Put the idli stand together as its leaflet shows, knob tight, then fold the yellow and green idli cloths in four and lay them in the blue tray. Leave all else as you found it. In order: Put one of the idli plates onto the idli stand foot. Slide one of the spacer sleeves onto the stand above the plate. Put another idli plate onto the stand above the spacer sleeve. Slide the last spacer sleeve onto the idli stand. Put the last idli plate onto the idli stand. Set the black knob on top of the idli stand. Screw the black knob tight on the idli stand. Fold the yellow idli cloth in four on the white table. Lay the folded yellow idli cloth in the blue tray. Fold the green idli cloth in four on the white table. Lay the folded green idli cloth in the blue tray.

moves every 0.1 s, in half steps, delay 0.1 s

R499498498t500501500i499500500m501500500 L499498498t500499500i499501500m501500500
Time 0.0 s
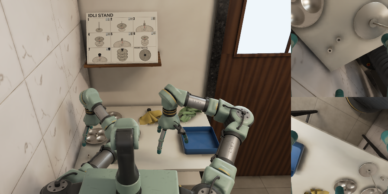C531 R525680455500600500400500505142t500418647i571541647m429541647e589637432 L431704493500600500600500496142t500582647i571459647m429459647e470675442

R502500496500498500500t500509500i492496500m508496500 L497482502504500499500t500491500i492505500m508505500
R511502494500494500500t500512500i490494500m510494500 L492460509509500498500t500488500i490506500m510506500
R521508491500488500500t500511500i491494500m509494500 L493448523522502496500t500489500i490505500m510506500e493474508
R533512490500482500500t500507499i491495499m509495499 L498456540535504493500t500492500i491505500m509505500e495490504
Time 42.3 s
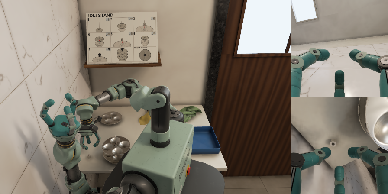C531 R422720488497600500548501413034t500475647i522512646m478512647e479657531 L442588389519404478534485593040t500528646i524486647m476486646e436714404

R482546503
R493520500501496502500
R499504498
hold
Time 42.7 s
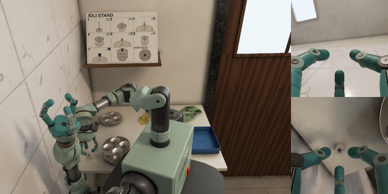C531 R419726489496600500552502415034t500475647i522512646m478512647e478660531 L442588389519404478534485593040t500528646i524486647m476486646e436714404

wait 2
R499518496t500502499i498499500m503499499
R498540497t500507498i493496498m508496497
R498556497t500502499i499499499m502499499
R499554498t500505498i494496497m507496497
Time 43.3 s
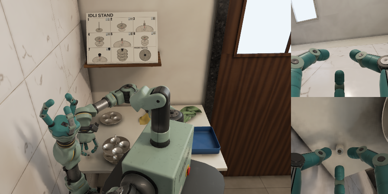C531 R419729489496600500552502415028t500477646i519511646m481511646e478662530 L442588389519404478534485593040t500528646i524486647m476486646e436714404

R500536497t500498501i502501501m498501501
Rt500503499i496498499m504498499
Rt500507497i491495496m508495496
Rt500510496i487493494m512493494
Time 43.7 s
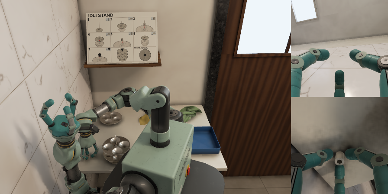C531 R419736489496600500552502415023t500479646i517509645m484510645e477667530 L442588389519404478534485593040t500528646i524486647m476486646e436714404

Rt500498503i502502503m498501503
Rt500496502i503502502m497502502
Rt500501499i497498498m504498498
Rt500511495i487492493m513493493
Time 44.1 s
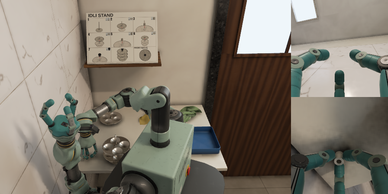C531 R419736489496600500552502415017t500482646i514508645m486508645e477667530 L442588389519404478534485593040t500528646i524486647m476486646e436714404

Rt500511495i487492493m513492493
Rm511494494
Rt500508497
hold
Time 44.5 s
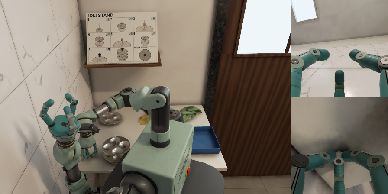C531 R419736489496600500552502415010t500485644i511506644m489505643e477667530 L442588389519404478534485593040t500528646i524486647m476486646e436714404

hold
hold
hold
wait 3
R503470498
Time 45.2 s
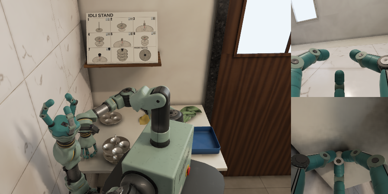C531 R419736489496600500552502415010t500485645i511506644m489505643e478667530 L442588389519404478534485593040t500528646i524486647m476486646e436714404

R506440495
R517404492t500509496i488494494m511496495
R533384487
R545372486500500497500
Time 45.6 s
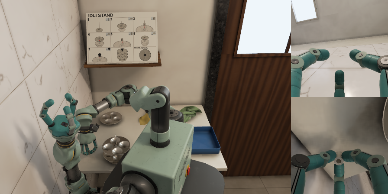C531 R420727488496600500552502415010t500485645i511506644m489506644e478662531 L442588389519404478534485593040t500528646i524486647m476486646e436714404

R551368484
R552368483499500496500
R556374485499498496500
R572388493
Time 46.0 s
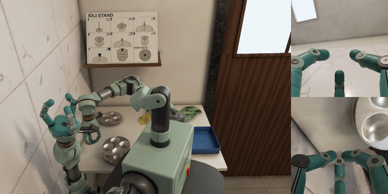C531 R428705486497600500552502415010t500486645i511507644m489506644e482650533 L442588389519404478534485593040t500528646i524486647m476486646e436714404

R592410502499498496500
R613440509
R623466512501500494500t500508496i488493493m512495493
R611486511
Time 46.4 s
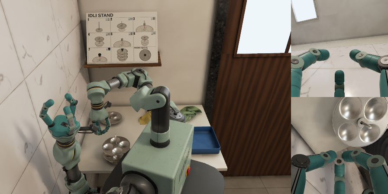C531 R444691487498600500553501415010t500486645i511507644m489506644e491641536 L442588389519404478534485593040t500528646i524486647m476486646e436714404

R589494505
R554498501
hold
hold
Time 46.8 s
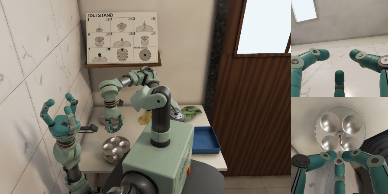C531 R458691488500600500553500415010t500486645i511507644m490506644e502641541 L442588389519404478534485593040t500528646i524486647m476486646e436714404

hold
hold
hold
R505516504
R507534510
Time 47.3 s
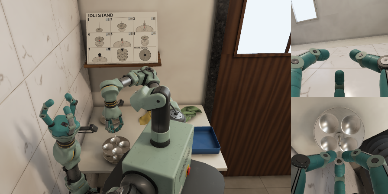C531 R458691488500600500553500415010t500486645i511507644m490506644e503641541 L442588389519404478534485593040t500528646i524486647m476486646e436714404

R509544511
R506538505
R503532500
R502526496
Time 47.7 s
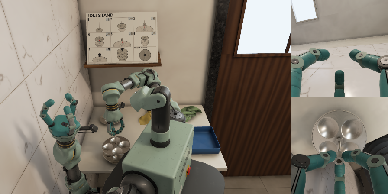C531 R459697490500600500553500415010t500486645i511507644m490506644e504645542 L442588389519404478534485593040t500528646i524486647m476486646e436714404

R500516497
hold
R502500499
hold
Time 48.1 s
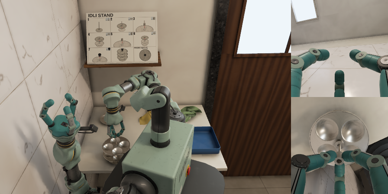C531 R459701490500600500553500415010t500486645i511507644m490506644e504647543 L442588389519404478534485593040t500528646i524486647m476486646e436714404

hold
hold
R502520496e501504502
R502540496e500520503
R500558497e496530501
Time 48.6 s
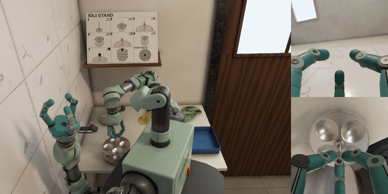C531 R459702490500600500553500415010t500486645i511507644m490506644e505647543 L442588389519404478534485593040t500528646i524486647m476486646e436714404

R500556497t500506497i490495494m509497495
R500540497t500502499i497498498m503499498
Rt500499500i501500500m499500500
Rt500498500i502501500m498501500
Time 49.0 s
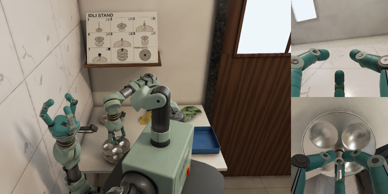C531 R459711490500600500553500415012t500485645i512507644m489507644e504652543 L442588389519404478534485593040t500528646i524486647m476486646e436714404

Rt500497500i502501500m498501500
R502496499
Ri502501500m498501500
Rt500498501i503502501m496502501
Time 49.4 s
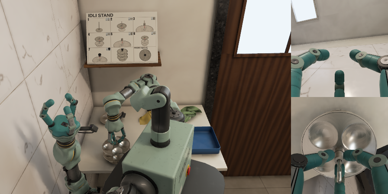C531 R459711490500600500553500415017t500482645i514508645m487508644e504652543 L442588389519404478534485593040t500528646i524486647m476486646e436714404

Rt500497501i504502501m496502501
Rt500497501i503502502m496502502
Rt500498501
Ri501501501m498501501
hold
